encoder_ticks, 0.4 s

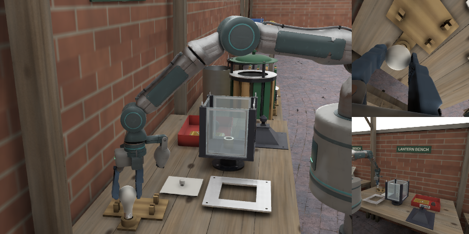R joints -25 74 59 0 46 -100, 672 299 109, 1 1 -100, -82 -57 -1, 54. Torso joints 327. Base. Camera 169 1271 684, 34 -90 -29, -94 -35 -1
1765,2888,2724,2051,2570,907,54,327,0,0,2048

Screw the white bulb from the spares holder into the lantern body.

1768,2798,2779,2049,2611,917,52,327,0,0,2048
